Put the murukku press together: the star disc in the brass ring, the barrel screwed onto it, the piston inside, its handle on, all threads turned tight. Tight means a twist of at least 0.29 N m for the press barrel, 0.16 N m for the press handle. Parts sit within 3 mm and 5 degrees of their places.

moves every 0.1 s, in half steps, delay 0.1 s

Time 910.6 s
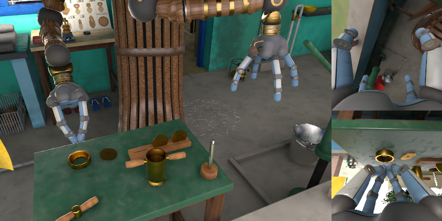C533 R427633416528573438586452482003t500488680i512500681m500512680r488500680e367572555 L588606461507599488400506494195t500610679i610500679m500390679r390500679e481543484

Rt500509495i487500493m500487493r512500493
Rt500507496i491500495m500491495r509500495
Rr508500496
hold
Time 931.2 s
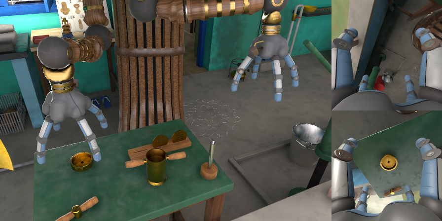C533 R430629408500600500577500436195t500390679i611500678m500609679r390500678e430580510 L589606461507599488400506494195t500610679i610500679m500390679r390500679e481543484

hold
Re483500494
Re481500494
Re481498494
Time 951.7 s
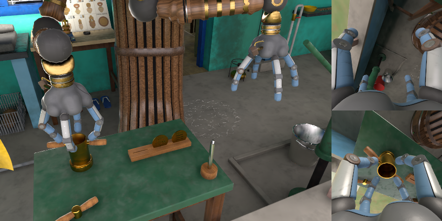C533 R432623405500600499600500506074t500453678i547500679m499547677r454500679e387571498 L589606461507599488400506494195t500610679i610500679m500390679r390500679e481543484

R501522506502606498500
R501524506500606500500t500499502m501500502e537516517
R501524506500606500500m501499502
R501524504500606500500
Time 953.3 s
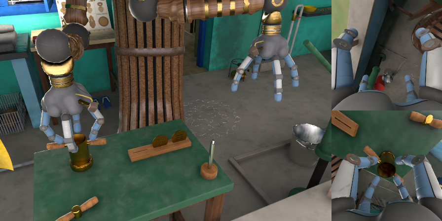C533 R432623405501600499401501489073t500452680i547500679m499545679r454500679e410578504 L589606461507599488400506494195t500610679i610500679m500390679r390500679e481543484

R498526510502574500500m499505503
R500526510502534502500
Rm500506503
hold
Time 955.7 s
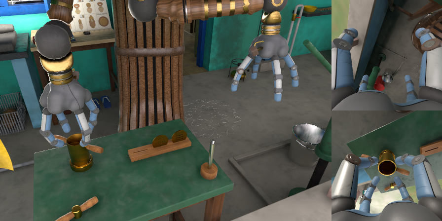C533 R432621405500600500580500440073t500454679i547500679m500547679r454500679e395574500 L589606461507599488400506494195t500610679i610500679m500390679r390500679e481543484

R502500502500398500500
R502498502500398500500
R500498502500400500500e452472475
R500500502500400500500
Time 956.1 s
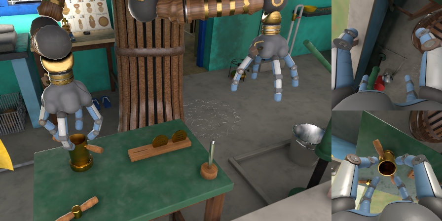C533 R432621405500600500599500515073t500454679i547500679m500547679r454500679e386570497 L589606461507599488400506494195t500610679i610500679m500390679r390500679e481543484

R502500502500398500500
R502498502502398500500
R502498502500400498500
R500504502500412498500
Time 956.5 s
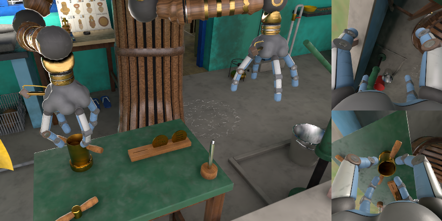C533 R432621405499600500559501581073t500454679i547500679m500547679r454500679e375563492 L589606461507599488400506494195t500610679i610500679m500390679r390500679e481543484

R501520506500452500500
R500530508500500500500
R502520509500552498500
R503520507500588498500
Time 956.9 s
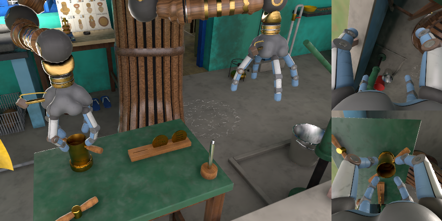C533 R432624406500600499540501592073t500454679i546498678m500547679r453500678e370559490 L589606461507599488400506494195t500610679i610500679m500390679r390500679e481543484

R503520505502602500500
R502520502502606500500
R502520502500606500500i501502502
R501518504500606500500e549530521
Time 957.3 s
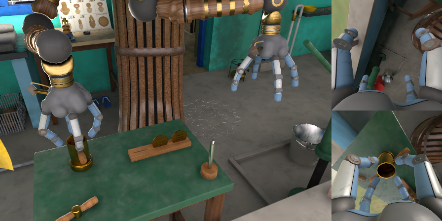C533 R432624406500600500588500548073t500454679i547499678m500547679r453501678e380567495 L589606461507599488400506494195t500610679i610500679m500390679r390500679e481543484

R503518505500604500500i501501502r500499502
R501520504500604502500r500499502
R501520504500606502500i501500502r500498502
R501520504500606500500
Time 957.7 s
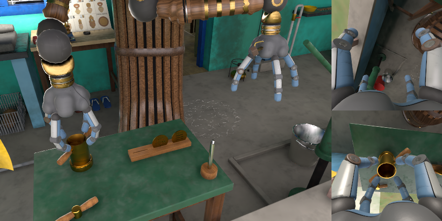C533 R432624406500600500593500463073t500454679i547501678m500547679r454501678e390572499 L589606461507599488400506494195t500610679i610500679m500390679r390500679e481543484

R499520504502604500500
R499520504502604502500r499498502e531510509
R499520504502606502500i499499502r498497502e526508510
R499520506500606500500r497498502e528510512
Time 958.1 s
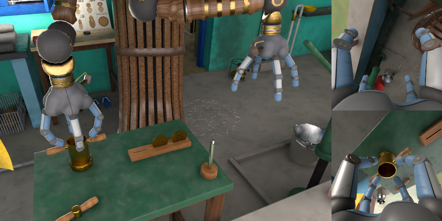C533 R432624405500600500539500408073t500454679i548501679m500547679r455501678e398575502 L589606461507599488400506494195t500610679i610500679m500390679r390500679e481543484

R499520506500604500500
R499520506502604502500r496498502
R499522506502602502500i498499501
R496522507502600500500r495498502
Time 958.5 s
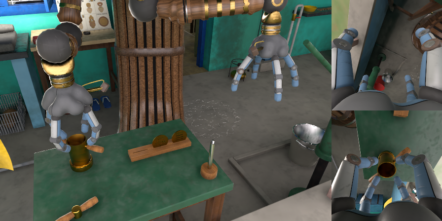C533 R432624405501600499472499404073t500454679i548500679m500547679r455500679e404577503 L589606461507599488400506494195t500610679i610500679m500390679r390500679e481543484

R498522508502600500500i498500501
R498522508504600501500i497500500r494499502
R498522508504600501500e513504505
R498522510502600500500i497501500r494499502e511504507
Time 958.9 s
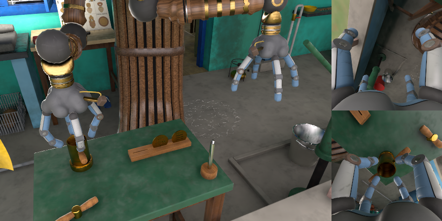C533 R432624405501600499410500457073t500454679i548499679m500547679r455499678e408578504 L589606461507599488400506494195t500610679i610500679m500390679r390500679e481543484

R498520510502600500500r494499503
R500520510504598501500r493500503
R500520510504568501500
Ri497502500
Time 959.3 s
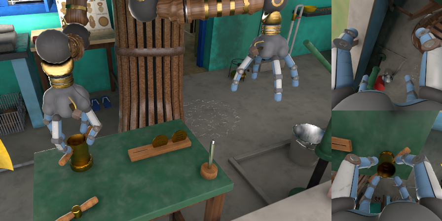C533 R432624405501600499404501526073t500454679i547500679m500547679r454499678e411578505 L589606461507599488400506494195t500610679i610500679m500390679r390500679e481543484

R500520510502506500500r493501503
Rr492501503
Rr492501503
R501500506i496502500
R502478502502498500500r492502503
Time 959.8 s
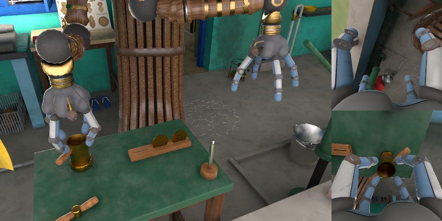C533 R432624405501600499405501531073t500454679i547500679m500547679r454499678e411578505 L589606461507599488400506494195t500610679i610500679m500390679r390500679e481543484

R500474500500468500500i499500500
R500484502500428500500i502499500r503500499
R499496504500408502500r505500498
R499500504500402502500r506499498e477494491
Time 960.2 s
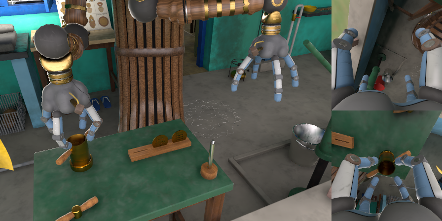C533 R432620405501600500401501513073t500454679i544501679m500547679r447501681e410578503 L589606461507599488400506494195t500610679i610500679m500390679r390500679e481543484

R500500502500402500500
R498500502500402500500
R502500502502402500500
R502500502502402500500
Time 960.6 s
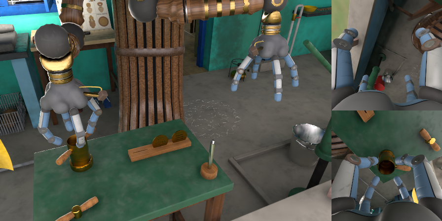C533 R432620405500600500425500434073t500454679i546500679m500547679r453500679e406577503 L589606461507599488400506494195t500610679i610500679m500390679r390500679e481543484

R502500502500402500500e474490488
R500500502500402500500
R500500502500402500500
R500500502500400498500
